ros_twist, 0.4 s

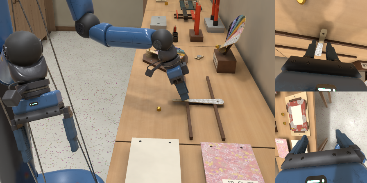R 354 -473 993, 31 -29 -91, -93 -30 -22, 94. L 577 112 862, 39 7 -92, -17 99 0, 36. Base. Camera 679 -992 1435, -22 86 -46, 97 25 0

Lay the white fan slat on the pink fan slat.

right_twist: {linear: {x: 0.000, y: 0.000, z: 0.000}, angular: {x: 0.00, y: 0.00, z: 0.00}}
right_gripper: {position: 0.094}
left_twist: {linear: {x: 0.005, y: 0.002, z: -0.035}, angular: {x: 0.00, y: 0.00, z: 0.00}}
left_gripper: {position: 0.036}
cmd_vel: {linear: {x: 0.000, y: 0.000}, angular: {z: 0.000}}
